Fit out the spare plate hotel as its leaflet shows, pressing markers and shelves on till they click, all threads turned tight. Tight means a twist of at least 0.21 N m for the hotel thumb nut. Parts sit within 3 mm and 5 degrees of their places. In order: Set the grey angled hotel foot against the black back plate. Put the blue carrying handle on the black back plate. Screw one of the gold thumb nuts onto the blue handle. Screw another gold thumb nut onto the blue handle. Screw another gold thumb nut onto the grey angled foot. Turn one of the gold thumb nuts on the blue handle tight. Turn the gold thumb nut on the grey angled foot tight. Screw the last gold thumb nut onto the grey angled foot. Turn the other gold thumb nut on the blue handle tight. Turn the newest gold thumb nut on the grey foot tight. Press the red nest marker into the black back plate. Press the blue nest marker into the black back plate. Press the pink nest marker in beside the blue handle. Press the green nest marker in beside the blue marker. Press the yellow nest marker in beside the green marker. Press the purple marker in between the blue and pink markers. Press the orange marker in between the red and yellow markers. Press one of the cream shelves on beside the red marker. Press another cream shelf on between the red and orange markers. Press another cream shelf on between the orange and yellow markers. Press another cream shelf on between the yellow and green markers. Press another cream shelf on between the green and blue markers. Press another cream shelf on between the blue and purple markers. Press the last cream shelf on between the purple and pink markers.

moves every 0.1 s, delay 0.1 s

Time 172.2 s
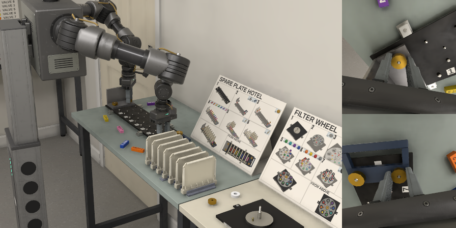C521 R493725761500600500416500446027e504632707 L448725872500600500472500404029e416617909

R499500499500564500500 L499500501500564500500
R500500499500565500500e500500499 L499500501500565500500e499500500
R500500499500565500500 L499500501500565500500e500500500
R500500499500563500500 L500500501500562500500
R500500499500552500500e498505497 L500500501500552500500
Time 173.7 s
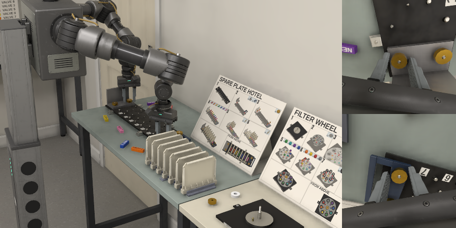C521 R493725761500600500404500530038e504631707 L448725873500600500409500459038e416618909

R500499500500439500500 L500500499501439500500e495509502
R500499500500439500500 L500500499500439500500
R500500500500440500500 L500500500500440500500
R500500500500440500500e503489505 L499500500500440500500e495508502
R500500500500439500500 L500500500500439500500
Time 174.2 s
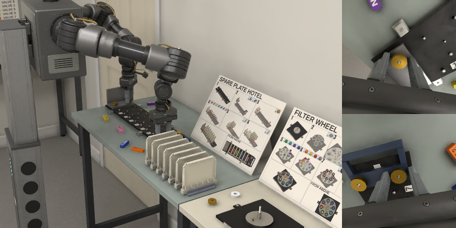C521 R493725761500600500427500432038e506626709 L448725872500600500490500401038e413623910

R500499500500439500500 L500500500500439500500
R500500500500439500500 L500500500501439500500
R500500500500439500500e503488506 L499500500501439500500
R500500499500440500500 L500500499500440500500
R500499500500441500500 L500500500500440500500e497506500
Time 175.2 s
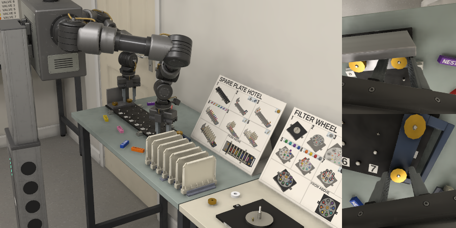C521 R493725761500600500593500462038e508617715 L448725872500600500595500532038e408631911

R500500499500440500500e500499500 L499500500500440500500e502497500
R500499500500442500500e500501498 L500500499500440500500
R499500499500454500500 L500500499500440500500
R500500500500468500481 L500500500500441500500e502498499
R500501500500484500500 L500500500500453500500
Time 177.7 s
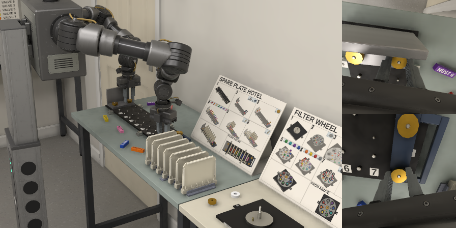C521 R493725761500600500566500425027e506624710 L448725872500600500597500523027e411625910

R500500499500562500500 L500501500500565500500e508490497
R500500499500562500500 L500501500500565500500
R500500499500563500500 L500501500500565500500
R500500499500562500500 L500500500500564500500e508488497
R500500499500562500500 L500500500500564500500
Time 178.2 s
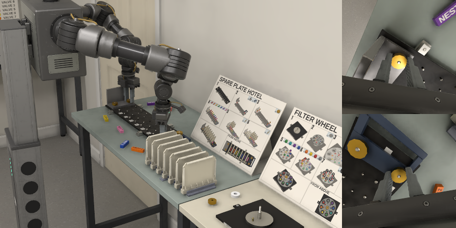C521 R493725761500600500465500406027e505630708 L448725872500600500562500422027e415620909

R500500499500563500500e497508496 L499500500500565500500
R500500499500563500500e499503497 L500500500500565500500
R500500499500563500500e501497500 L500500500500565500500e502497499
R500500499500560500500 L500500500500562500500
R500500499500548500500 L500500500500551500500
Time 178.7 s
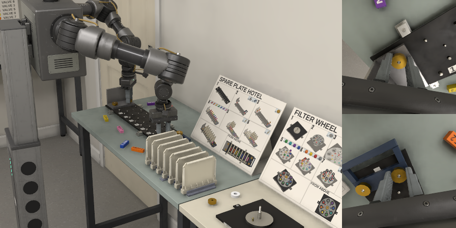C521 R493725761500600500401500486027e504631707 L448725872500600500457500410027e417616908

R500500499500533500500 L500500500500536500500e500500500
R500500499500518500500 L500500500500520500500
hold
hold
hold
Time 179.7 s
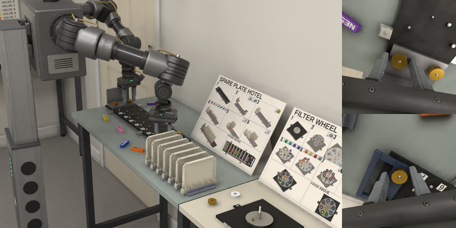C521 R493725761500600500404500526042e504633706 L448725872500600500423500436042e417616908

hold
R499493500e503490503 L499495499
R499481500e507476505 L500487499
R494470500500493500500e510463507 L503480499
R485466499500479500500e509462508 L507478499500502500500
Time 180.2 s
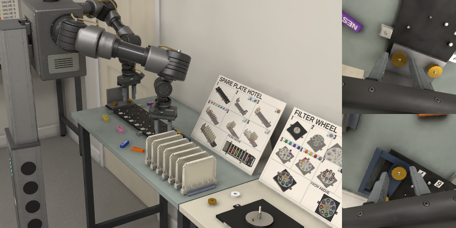C521 R492719761500600500403500524042e506625707 L448721872500600500423500437042e417613909

R476472498500463500494e506471508 L514476498500505500500
R472485498500450500500 L521475497500507500500
R472496497499443500500 L529480495500510500494
R474503498499441500500 L537493493500515500500
R476505498499441500500 L542503493501519501500
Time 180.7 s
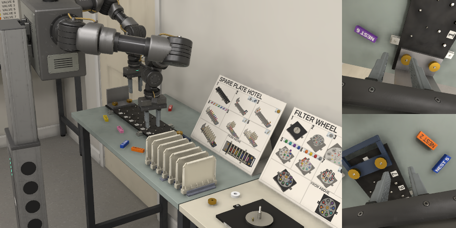C521 R479712760500600500417500444036e508618712 L460711870500600500414500449036e423606904

R477506499500442501500e499505513 L543507494501521500500
R477506498500442501500e499505513 L543508494500522500500
R476507498500441500500e499507514 L542509493500522500500
R476507499500441500500e498510515 L542509493500521499500
R476507498500441500500e497510516 L540509493500520499500
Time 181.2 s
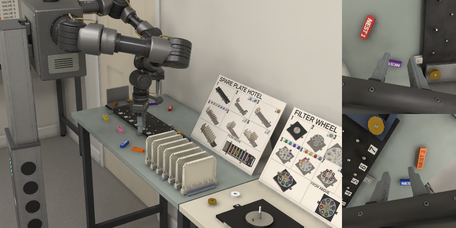C521 R468715759500600500505500400036e507621719 L481715867499600500401499484036e438609889

R476507498500441500500e496511518 L538508494500517499500
R474507498500441500500e495513520 L534508495500515500500
R473508498500444500500e494516521 L529507496500512500500
R472508498500449500500e493515524 L525505497500509499500
R477507499500462500500e494509523 L517503498500505499500
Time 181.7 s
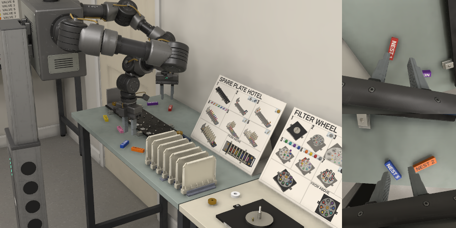C521 R455719757500600500586500449036e504628730 L498719865499600500400499509036e447614872

R488503500500481500500e497501514 L508502499
hold
hold
hold
hold
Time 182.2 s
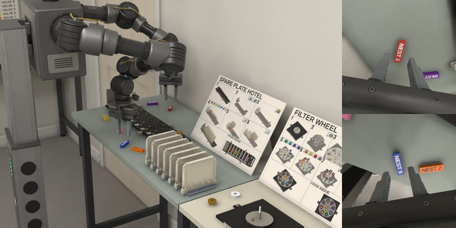C521 R452720757500600500593500464036e503629733 L500720865500600500401500510036e448615870

hold
R500508501 L499508501
R500517502 L498517501
R500523501 L498523500
R500523500 L500523500
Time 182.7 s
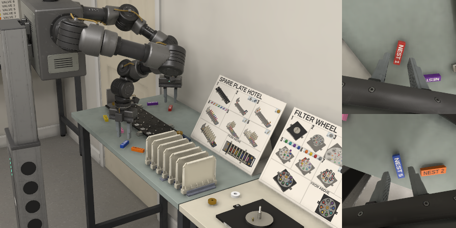C521 R452725758500600500593500464036e502633732 L499725865500600500401500510036e448620868

R500519499 L500519500
R500514500500500500464 L500514500501500500464
R499508500 L499508500
R500504501 L500504500
R500501500
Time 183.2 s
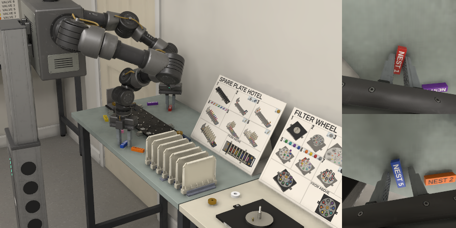C521 R452731758500600500593500464036e501638729 L499731865500600500401500510016e448625864

hold
hold
hold
hold
hold
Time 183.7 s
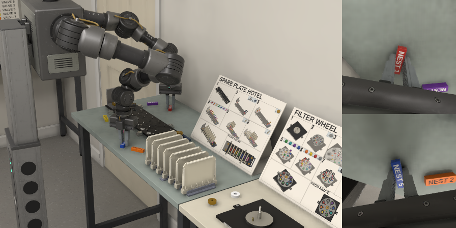C521 R452732758500600500593500464015e501639729 L500731865500600500401500510015e448626864

hold
R500489501 L495489498500496500500
R502479503500501500500 L488479496500490500500
R508474513500504500500 L473473492500473500500
R515476523500508500500 L458478487499456500500
R522481533500513500500 L453482484499444500500
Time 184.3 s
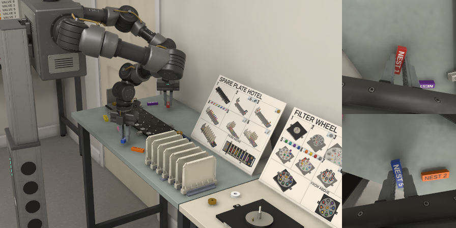C521 R454724761500600500592500461015e503630733 L492724863500600501401500485015e443617879

R526487539500517500500 L455487485499441500500
R529494543500520500500 L457490485500439501500
R531498544500521500500 L458491485500439501500e481508523
R531500544500522500500 L458492485500439501500e483508519
R530501544501521499500 L456493485500440501500
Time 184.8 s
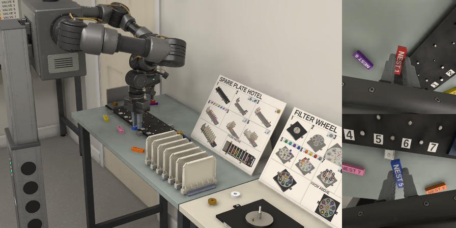C521 R466720779499600499578500437015e503625738 L473718856501600500452500412015e434619892

R527504541501519499500 L454500485500441501500e485514513
R524506536501516499500 L455507485500444500500e490509508
R518509525500511500500 L468516489500459500500e494512502
R512511516500507500500 L484521494500475501500e496515499
R505510507 L495518498500489501500e497515498
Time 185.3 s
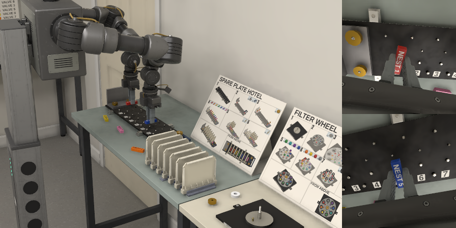C521 R479722799499600500554500416015e499626749 L451720848501600500546500411015e427626897

R503506504 L499511499500495500500e499508498
L499504499
hold
hold
R500500500500501500500
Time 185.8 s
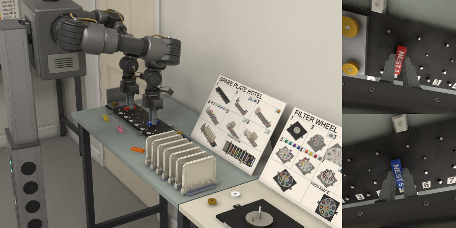C521 R480725800500600500553500415015e498627750 L451724848500600500553500415015e426629897

hold
hold
hold
R499501500 L501500501499500502500
R499503501 L502500502498500503500
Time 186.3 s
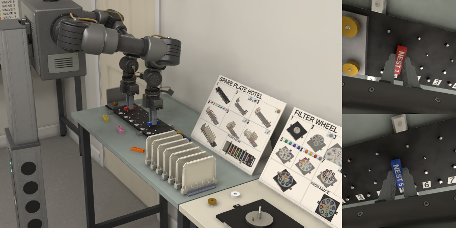C521 R480725800500600500552500415015e498628750 L451724848500600500552500415015e426628897

R499506501 L502501501
R500508501 L501503500499501501500
R500509500 L500506500
R500510500 L500508500500500500500
R500510500501500499500 L500509500
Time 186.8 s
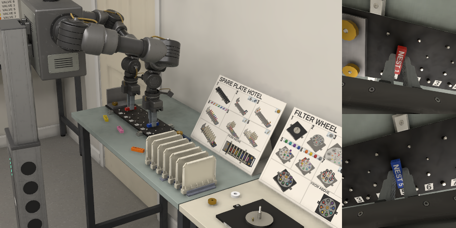C521 R480728801499600500552500415015e497630750 L451726849497600498552500414015e426629896

R500512500 L500511500
L501511500
L501513500
R500507500 L501513500
R500502500 L500512500
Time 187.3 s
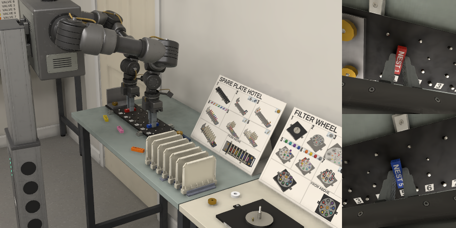C521 R480728801500600500552500415015e497630751 L451727848499600499552500415015e426630896

R500499500 L500508500
R500498500e502494500 L500503500
R500497500e501494502 L501500500
Re501496500 L501498500
hold
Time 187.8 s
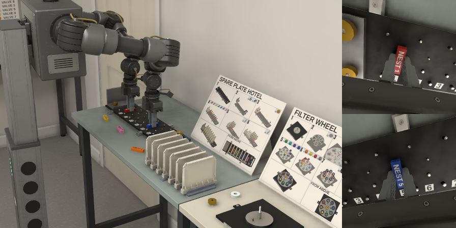C521 R480728801500600500552500415015e497629751 L451727848498600499552500415015e426630896

hold
hold
R500499500 L501499500
R500500500500500500521 L501500500499500501521
L501501500
hold
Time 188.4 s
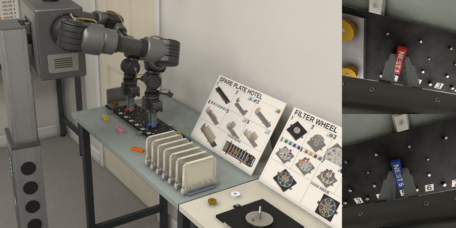C521 R480728801500600500552500415015e497629751 L451727848498600499552500415015e426630896

hold
R500499500 L499498500
R498488499 L499488500
R494476499500496500500 L498476503500500500504
R478472498500480500500 L493465512e495473514
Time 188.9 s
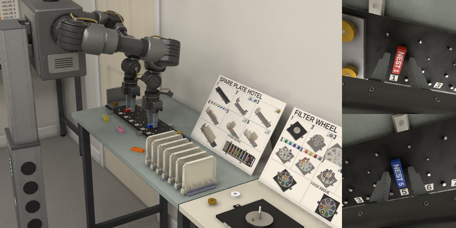C521 R480726801500600500552500415036e498628751 L451726849497600498552500415036e426629897

R461478497500462500500 L486459523501500500500e489458523
R452488497500448500500 L478460534e478456530
R451497496500442500500 L474464542
R452503496500441500500 L471469546500500500500
R453505496499442500500 L471470548500500499500
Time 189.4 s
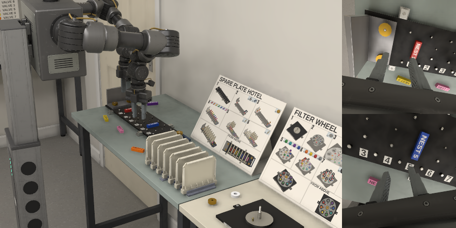C521 R460717799500600501597500474036e495621759 L442706863498600499552500415040e412610912

R458505496499451500500 L471471548501500499500
R465504497500465500500 L471471547e445477525
R479503498500481500500 L473472544501500500500e448470520
R491501498 L475474542e448474516
L480479534e457484511
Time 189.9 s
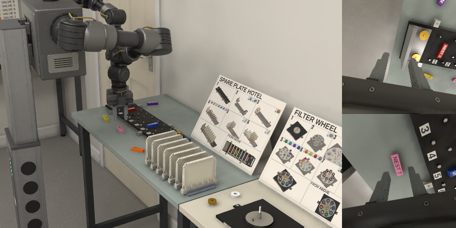C521 R443719797500600500593500537036e489622769 L428691887500600500552500415040e384597924

L485485525500500500500e466492507
L492491514
hold
L500499500
R501500500
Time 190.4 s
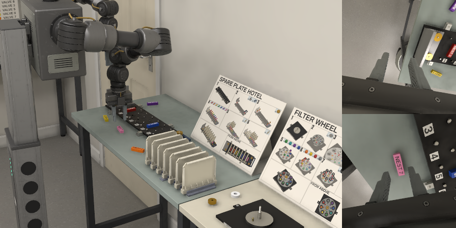C521 R443719797500600500593500537036e489622769 L422686896500600499552499415040e375595926

hold
R500505500
R500513500500499500500
R500520499
R500523499
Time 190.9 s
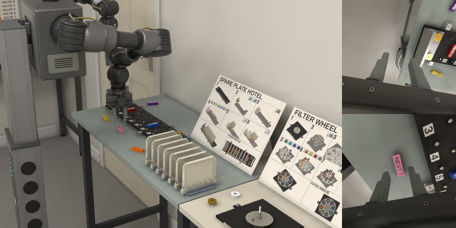C521 R443723797500600500593500538036e488626768 L422686896500600500552500415040e375595926

R500521499
R500517499
R500511500501500500464
R500506500
R500502500
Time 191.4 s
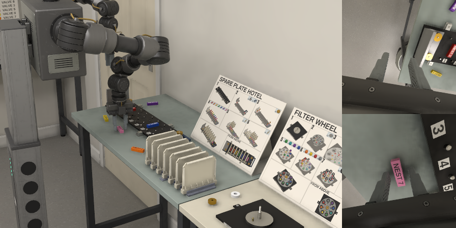C521 R443731797500600500593500538023e487632767 L422686896500600500552500415040e375595926

hold
L500500500
hold
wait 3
R501487499
R505475498500502500500
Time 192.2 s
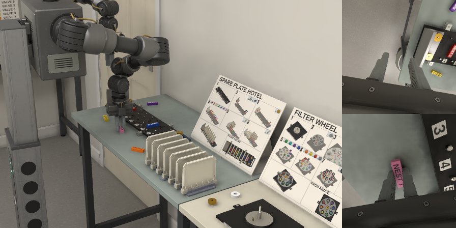C521 R443731797500600500593500538015e487632767 L422686896500600500552500415040e375595926

R522469492500513500500
R539473484499526500500
R553483478500539501500
R560493475500548501500
R562500474500554500500
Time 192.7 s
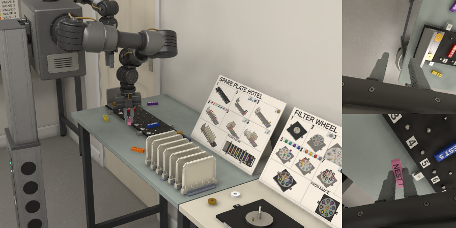C521 R460719791500600500600500498015e500622750 L422686896500600500552500415040e375595926

R562501474500556500500
R560502475500552500500e513497452
R556504478500545500500
R542509483500532499500
R526513489500519499500
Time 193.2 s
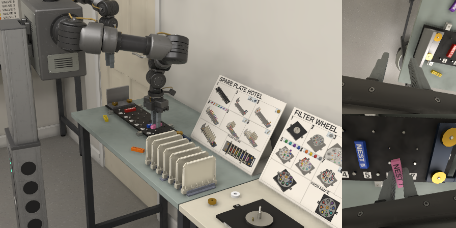C521 R490720779499600500563501422015e506621728 L422686896500600500552500415040e375595926

R512512495500509499500
R506507498
R502503499500501500500
hold
hold
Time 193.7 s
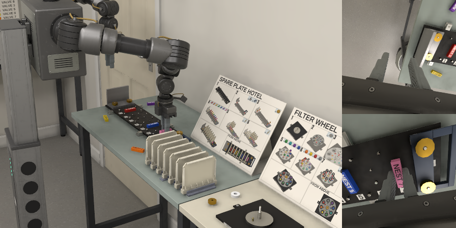C521 R495724777500600500552500415015e506624726 L422686896500600500552500415040e375595926

R499501500
R498503500
R498505500
R499507500
R500509500
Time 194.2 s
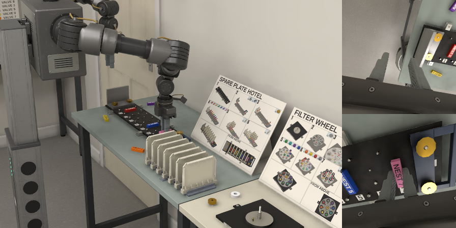C521 R494726777500600500552500415015e505625726 L422686896500600500552500415040e375595926

R500510500
R500510500
R500512500
R500512500500500500500
hold
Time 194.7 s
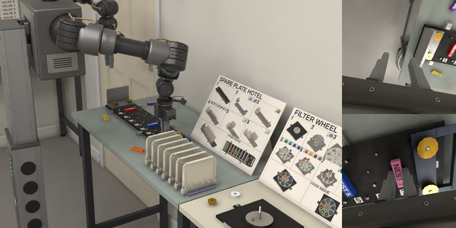C521 R495727777500600500553500415015e505626727 L421686895500600500552500415040e375595926

R500507500
R500502500
R500499500
R500498500
R500497500
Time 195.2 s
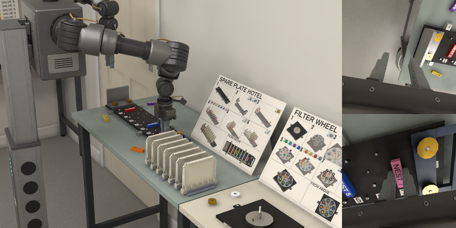C521 R495727777500600500553500415015e505626726 L422686896500600500552500415040e375595926

hold
hold
R500499500
R500500500500500500521
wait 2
R500501500
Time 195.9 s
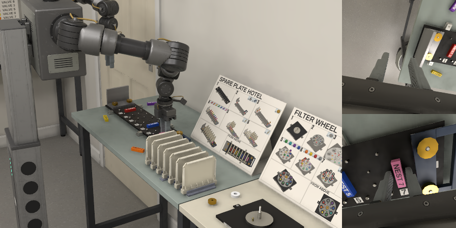C521 R495727777500600500553500415033e505626726 L422686896500600500552500415040e375595926

R500499500
R500489500
R502477499500499500500
R510466494500494500500
R522463488500486500532
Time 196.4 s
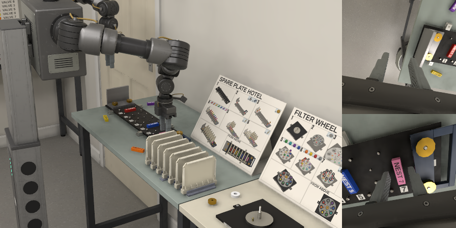C521 R495721777500600500554500416036e506620724 L422686896500600500552500415040e375595926

R537473481500473500500
R548489475500461500500e504476480
R551502468499452501500
R548507462500447500500
R537509454500445500500
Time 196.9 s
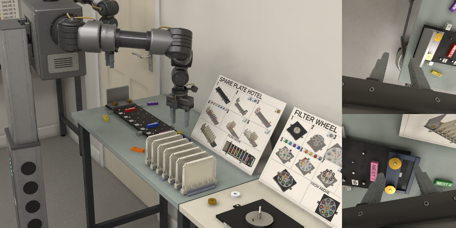C521 R515714765500600500592500460068e508610714 L422686896500600500552500415040e375595926

R525510448500447500500
R513510444500451500500e495503455
R504509446500458500500e492507451
R499508454500468500500e492508458
R499505467500479500500e493503471
